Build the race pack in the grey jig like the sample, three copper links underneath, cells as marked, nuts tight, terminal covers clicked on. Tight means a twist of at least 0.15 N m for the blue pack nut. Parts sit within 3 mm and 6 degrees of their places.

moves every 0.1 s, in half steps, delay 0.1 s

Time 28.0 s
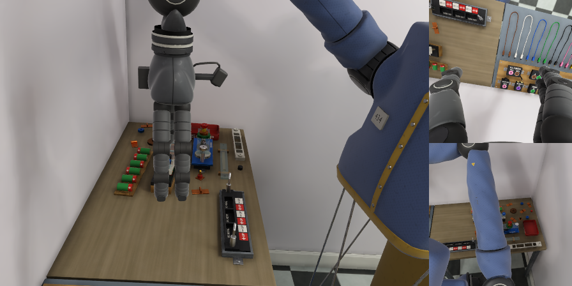C526 R487571380500600499514499401152t500408677i515590678m485590678e514465486

R502498498
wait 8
Rt500501500i500498500m500498500
Rt500496497i500496500m500496500
Rt500512504i500478506m500478506
Rt500532509i500474506m500474506
Rt500532509i500474505m500474505
Rt500531506i500474503m500474503
Rt500521502i500474501m500474501
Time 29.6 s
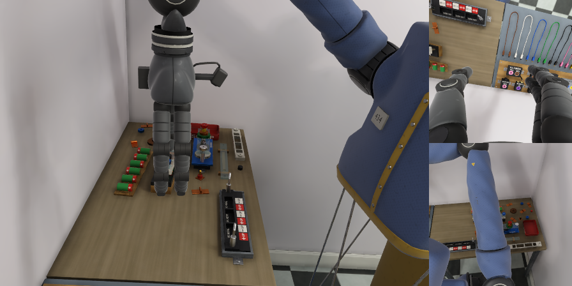C526 R487571380500600499514499401101t500437685i515561684m485561684e514465486

Rt500516500i500476499m500476499
Rt500511499i500483498m500483498
Rt500511497i500488497m500488497
Rt500512496i500491496m500491496
Rt500512495i500492496m500492496
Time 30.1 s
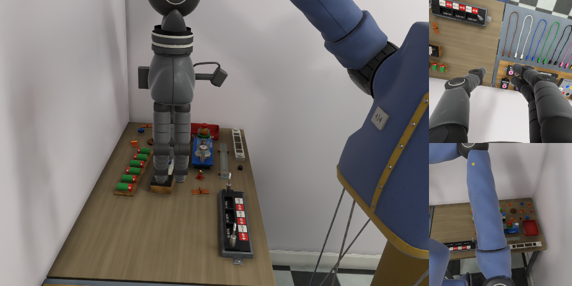C526 R487571380500600499514499401051t500459685i515533683m485533683e514465486

Rt500512494i500493496m500493496
Rt500510495
hold
R504496498
R506496496
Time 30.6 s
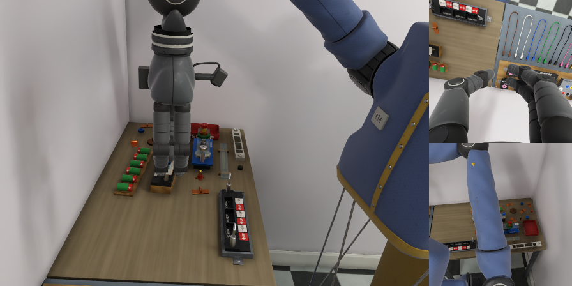C526 R487571380500600499514499401024t500477677i515523678m485523678e514465486

hold
hold
hold
B500502497
B499508488
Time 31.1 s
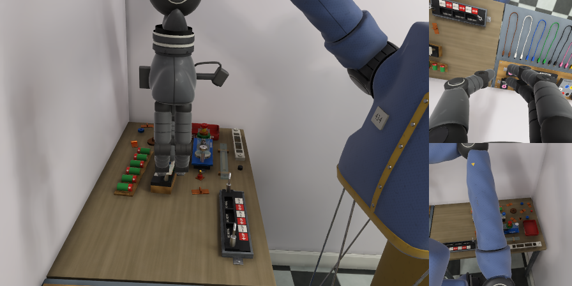C526 R487571380500600499514499401023t500477677i515523678m485523678e515465486

B498517476
B497527463
B497534452
B497541443
B497546435
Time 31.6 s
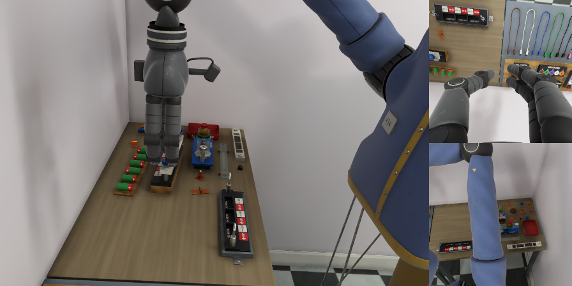C526 R483571388500600499501499400023t500477677i515523678m485523678e523465489

B497550430
B497552427
B497553426
B496552427
B496549431
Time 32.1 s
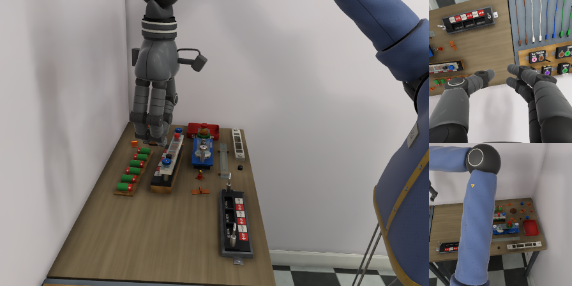C526 R478571410500600499471499404023t500477677i515523678m485523678e547465494

B497544438
B497538447
B497531456
B498523467
B499514480
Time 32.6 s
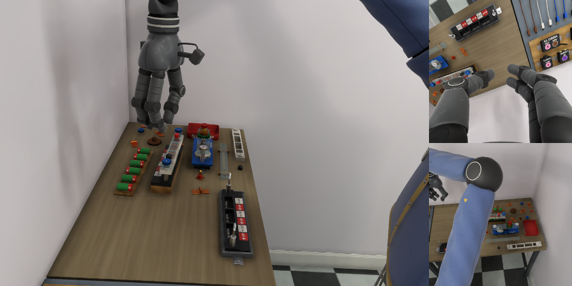C526 R478571423500600499453499412023t500477677i515523678m485523678e563465494

hold
hold
R504498500t500497500i500504500m500504500 B500500500
R506506504500496500500t500484493i500514486m500514486
R508520510500490500500t500487487i500511482m500511482
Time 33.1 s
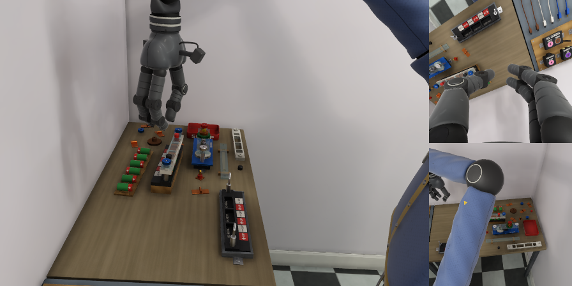C526 R478572426500600499453499412031t500473676i515526675m485526675e564465494

R514540524500480500500t500491483i500507485m500507485
R521556540500470500500t500501488i500497493m500497493
R527572554500456500500t500503494i500492498m500492498e511522548
R533584561500444500500t500504498i500489500m500489500e513524548
R535588563500436500500t500505500i500495500m500495500e513528550
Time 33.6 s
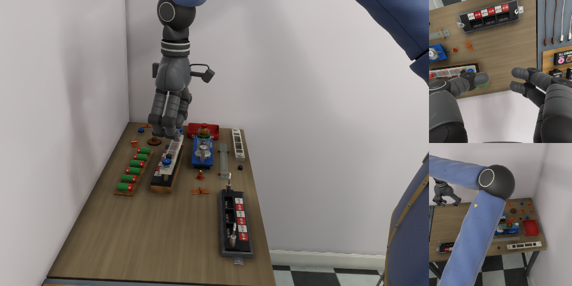C526 R484589438500600499486499401035t500468658i515525660m485525660e567471506

R533590563500432500500t500506500i500495500m500495500e511530548
R533588563502432502500t500506500e509530546
R533588563502434502500e509528544
R533588565500436500500t500504500e509530540
R533586563500440500500t500499500i500499500e507534540
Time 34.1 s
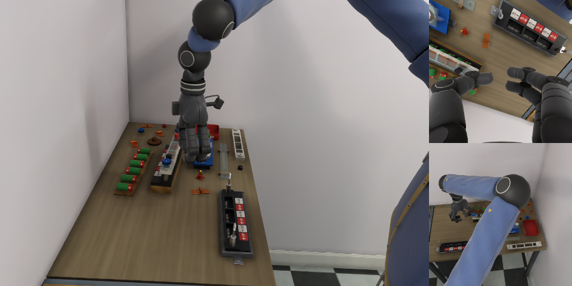C526 R493615457500600499549499413023t500476659i515521660m485521660e570478518

R529576554500450500500t500501499i500498499m500498499e505534536
R523562544500464500500i500499500m500499500e503546542
R518542530502478500500t500503499i500498499m500498499e503556546
R510524518502488500500t500502501i500501501m500501501
R506510508502494500500
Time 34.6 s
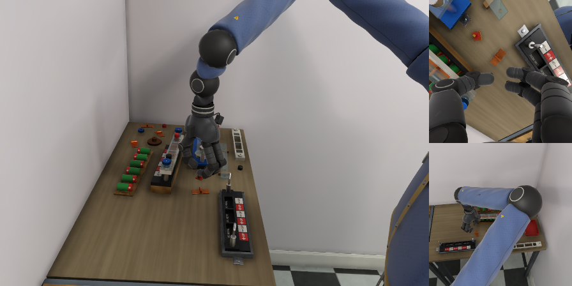C526 R499631468500600500573500432019t500478658i515519660m485519660e571489528

hold
Ri500501500
hold
hold
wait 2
R500508498
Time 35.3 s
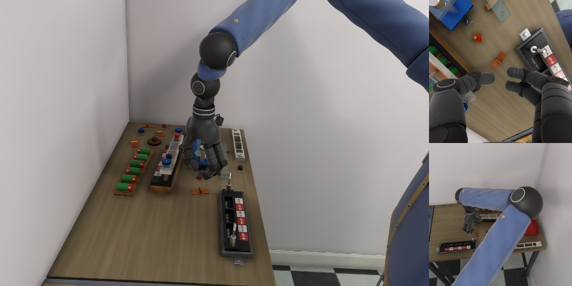C526 R499631469500600500574500432020t500478659i515521660m485520660e571489528

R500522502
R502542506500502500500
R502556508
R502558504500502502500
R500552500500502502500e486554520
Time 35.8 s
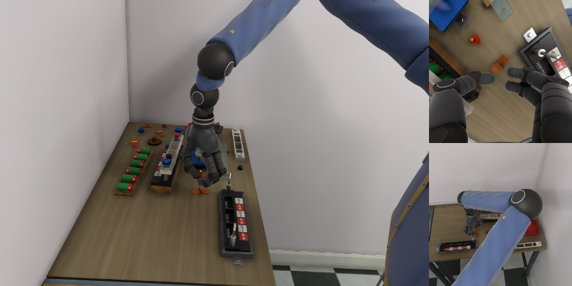C526 R499642470500600500573500432020t500478659i515521660m485520660e568498530

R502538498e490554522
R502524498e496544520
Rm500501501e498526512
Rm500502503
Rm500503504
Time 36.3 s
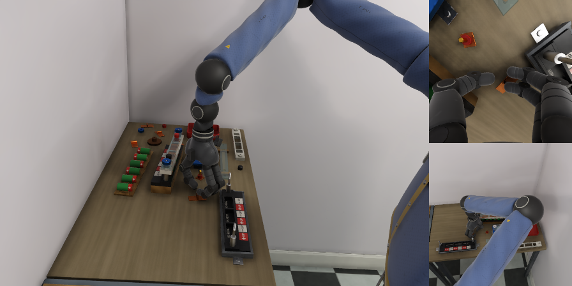C526 R499649470500600499572500431019t500478659i515521660m485518657e567506534

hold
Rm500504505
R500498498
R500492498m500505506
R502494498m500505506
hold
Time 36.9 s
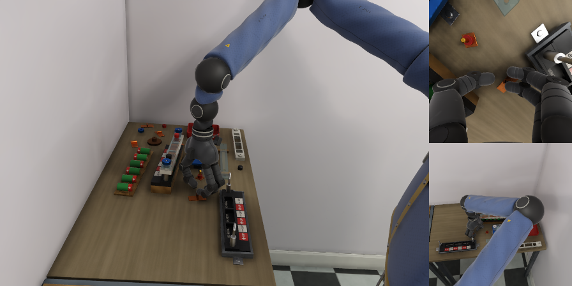C526 R499648471500600499572500431020t500478659i515521660m485520660e567505534

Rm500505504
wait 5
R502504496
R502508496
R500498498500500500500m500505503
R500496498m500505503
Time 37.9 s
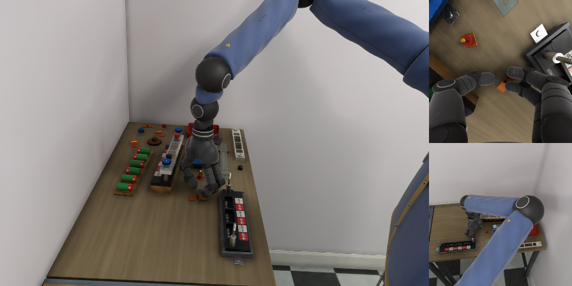C526 R499648470500600499572500431020t500478659i515521660m485520660e568505534

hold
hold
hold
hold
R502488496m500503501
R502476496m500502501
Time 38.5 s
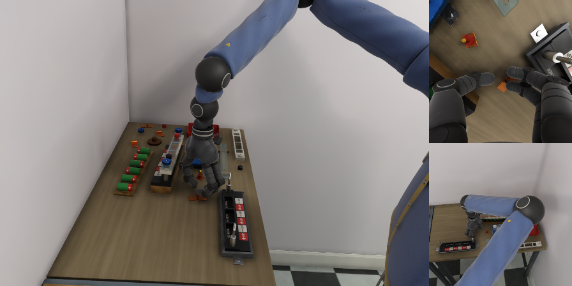C526 R499648471500600499572500431021t500478659i515521660m485522661e568505534

R502464498m500499499
R502454498m500497498
R500440496502500500500
R496434494m500498499e512460488
R492446492502498498500
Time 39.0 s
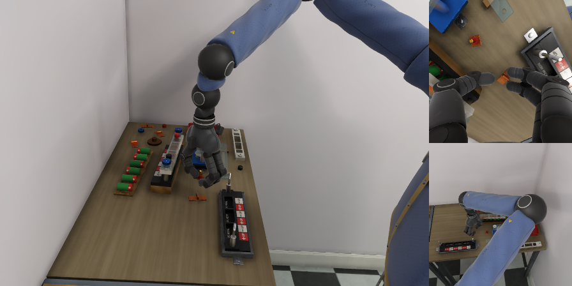C526 R499636470499600500572500431021t500478659i515521660m485522660e572496533

R492468488
R492492488
R492508488
R496508492
hold
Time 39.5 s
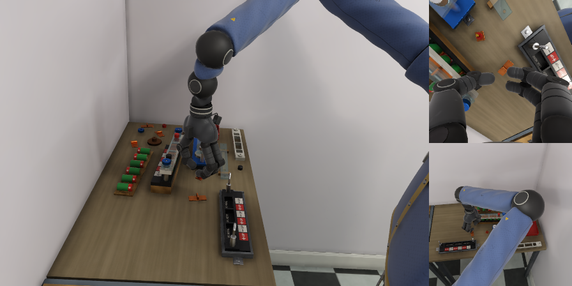C526 R497632468500600500573500432020t500478659i515521660m485521660e570495531

hold
hold
hold
R502498488
R502498478
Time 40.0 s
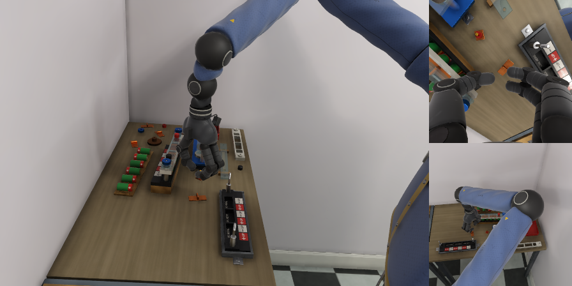C526 R497631468500600500573500432020t500478659i515521660m485521660e570494531

R502506474
R502520474
R504540478
R502554486e476536498
R500558492e478538500
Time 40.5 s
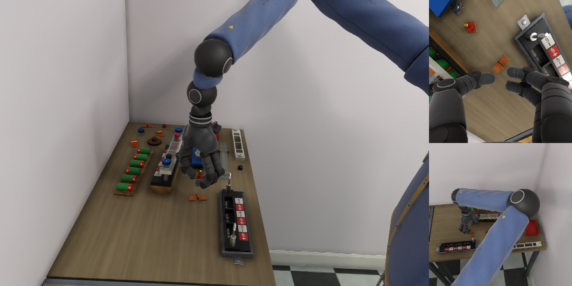C526 R498638462500600501573500432020t500478659i515521660m485521660e564500528

R502554494e482540504
R502542498e488534506
R502526498e492524504
R502510498e496512502
hold
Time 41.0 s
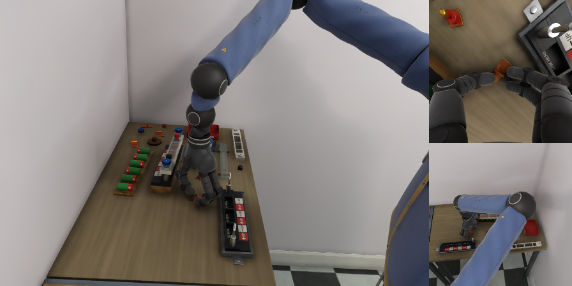C526 R498650462500600500573500431020t500478659i515521660m485521660e561506528

R500498496
hold
R500498498
hold
hold
R500496500
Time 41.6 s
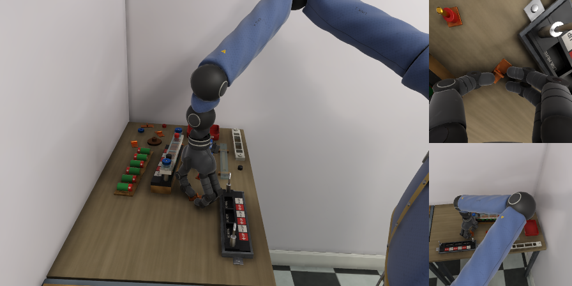C526 R498650461500600500573500431020t500478659i515521660m485521660e560506528

hold
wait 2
R502500496
R502502496
R500504498
R500498498
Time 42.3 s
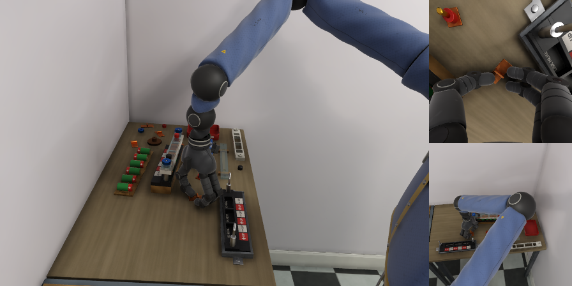C526 R498651462500600500573500431020t500478659i515521660m485521660e560507528

hold
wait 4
Rt500504500i500495500m500495500
hold
Rt500504500i500495500m500495500
Rt500503500i500495500m500495500
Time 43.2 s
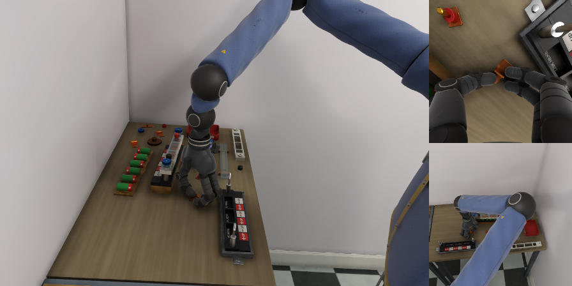C526 R498651462500600500573500431012t500482658i515516660m485517660e560507528

Rt500503500i500495500m500495500
Rt500503500i500495500m500495500
Rt500504500i500495500m500495500
Rt500504500i500495500m500495500
Rt500504500m500496500
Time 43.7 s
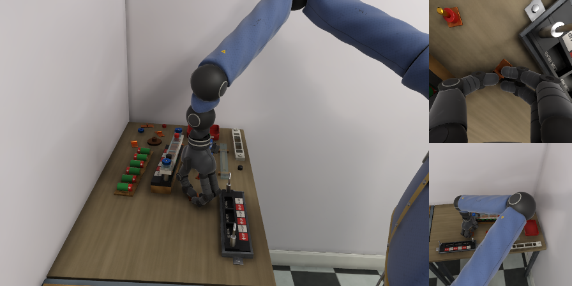C526 R498651462500600500573500431000t500487659i515509660m485509660e560507528

Rt500499500i500499500m500499500
Rt500501499i500498499m500499499
Rt500503497i500497497m500498498
Rt500504497i500496498
hold
Rt500504498m500498499
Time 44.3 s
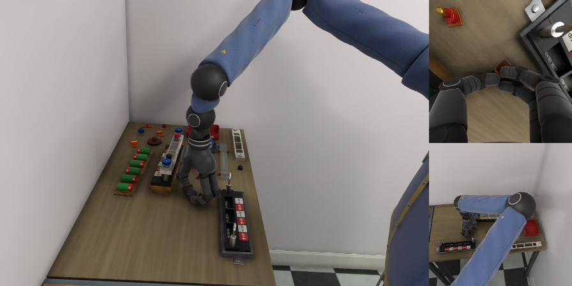C526 R498651462500600500573500431000t500488658i515509660m485505658e560507528

hold
Ri500495498
R500496498t500504498
R500488498
R502478496500504502500
R506464494500516502500
R510456488500530504500
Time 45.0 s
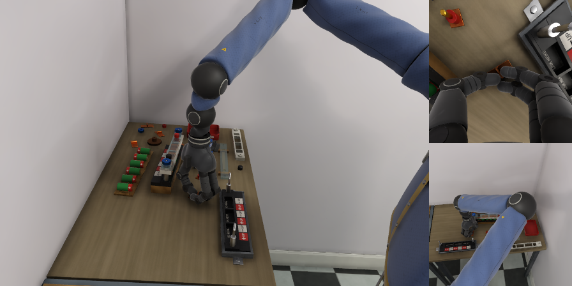C526 R498648461499600500571501429000t500488658i515509661m485505658e562505529

R522456476500548506500
R533460465498564508500e518492514
R537466461496570510500e516496512
R539472457496574510500e512502514
R541480457494574510500e506518514
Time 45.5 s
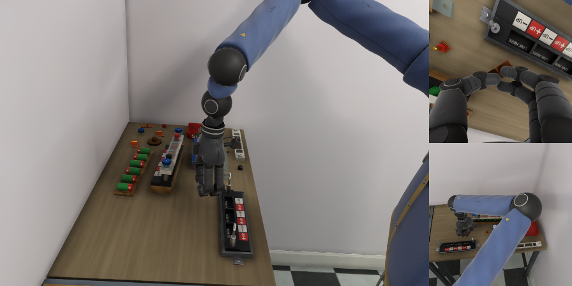C526 R505637454492600500524502403000t500488658i515509661m485505658e567502532

R541484457492574508500e502526514
R543490455490574508500
R543496453490570508500i500494496m500499500
R537510461492558508500
R526526472494544506500
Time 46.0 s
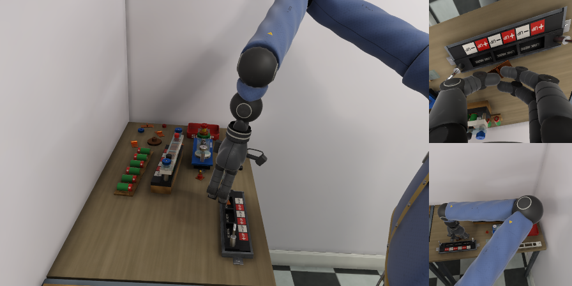C526 R516635442484599500457493410000t500488658i515509661m485504658e564507533

R512530484494528502500e486528498
R504528494496512500500
R502516498
R502504498500500500500
hold
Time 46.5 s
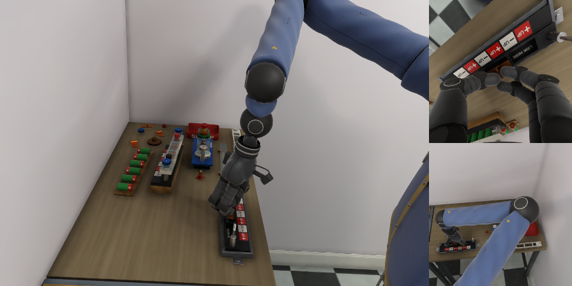C526 R519642439482598500442489419000t500488658i515509660m485504658e562512532

hold
hold
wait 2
R502500498
R502504498500498500500
R502508500
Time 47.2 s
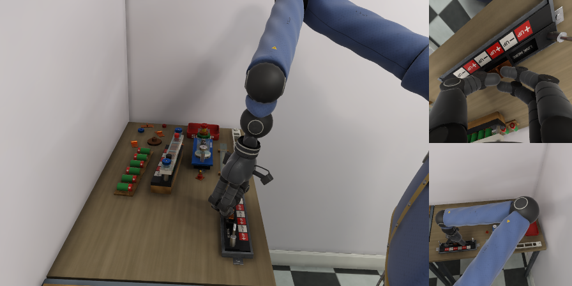C526 R519642439482598500442489419000t500488658i515509660m485504658e562512532

R502506500500498502500
R502504498
R504504496
R504504496
R504502498
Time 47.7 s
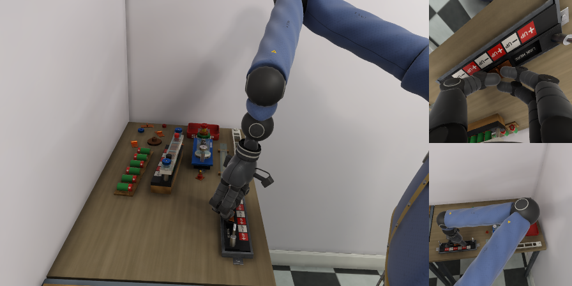C526 R519644440481598500443489418000t500488658i515509660m485504658e562514533

R506502498
R504502498
R502502496
R500504496
R500504498
